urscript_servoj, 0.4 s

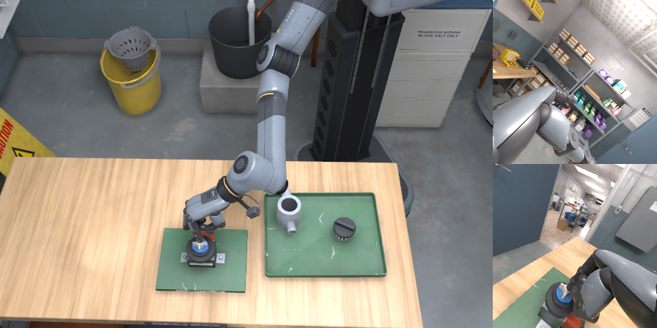R joints -1 33 17 75 -15 -72 95, 415 -709 117, 17 -21 -96, -24 -96 16, 0, tips 23 43 81, 23 46 124, 6 44 75, -13 40 67. L joints 21 37 -9 119 -127 40 -98, 561 25 496, 25 -96 -12, -97 -25 -2, 96, tips 17 13 122, 29 -106 123, 6 -107 125, -18 -107 121. Torso joints 781. Base. Camera 1009 -779 1222, -55 18 -81, 34 94 -2
servoj([-0.0097, 0.5729, 0.2904, 1.3177, -0.2611, -1.2483, 1.6568]) # right
rq_move(255) # right
set_thumb([0.023, 0.043, 0.081]) # right
set_index([0.023, 0.046, 0.124]) # right
set_middle([0.006, 0.044, 0.075]) # right
set_ring([-0.013, 0.040, 0.067]) # right
servoj([0.3673, 0.6505, -0.1579, 2.0741, -2.2158, 0.6966, -1.7026]) # left
rq_move(0) # left
set_thumb([0.017, 0.013, 0.122]) # left
set_index([0.029, -0.106, 0.123]) # left
set_middle([0.006, -0.107, 0.125]) # left
set_ring([-0.018, -0.107, 0.121]) # left
set_torso([0.781])
set_base([0.000, 0.000, 0.0000])

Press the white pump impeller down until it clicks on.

servoj([0.0035, 0.5721, 0.2821, 1.2765, -0.2538, -1.2279, 1.6614]) # right
set_thumb([0.023, 0.044, 0.080]) # right
set_index([0.023, 0.048, 0.124]) # right
set_middle([0.006, 0.044, 0.076]) # right
set_ring([-0.013, 0.041, 0.066]) # right
servoj([0.3787, 0.6434, -0.1647, 2.0671, -2.2267, 0.7023, -1.6975]) # left
set_base([0.000, 0.000, 0.0004])
